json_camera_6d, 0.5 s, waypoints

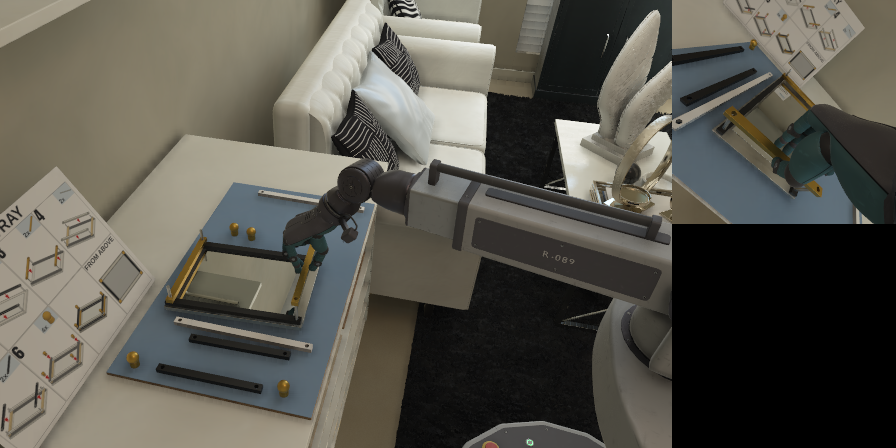R -60 82 1091, 4 76 65, -99 -3 9, 11, tips 15 35 122, 24 61 123, 6 60 123, -8 30 69, -17 31 61. Base. Camera 839, 2 -78 -63
{"arm": {"position": [-0.060, 0.082, 1.091], "rotation": [-0.094, 0.652, -0.752, -0.995, -0.035, 0.094], "gripper": 0.011, "thumb": [0.015, 0.035, 0.122], "index": [0.024, 0.061, 0.123], "middle": [0.006, 0.060, 0.123], "ring": [-0.008, 0.030, 0.069], "little": [-0.017, 0.031, 0.061]}, "base": [0.000, 0.000, 0.000]}

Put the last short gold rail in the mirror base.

{"arm": {"position": [-0.060, 0.088, 1.095], "rotation": [-0.085, 0.645, -0.759, -0.996, -0.027, 0.089], "gripper": 0.000, "thumb": [0.016, 0.041, 0.120], "index": [0.024, 0.060, 0.122], "middle": [0.006, 0.056, 0.121], "ring": [-0.008, 0.029, 0.067], "little": [-0.016, 0.031, 0.062]}, "base": [0.000, 0.000, 0.000]}
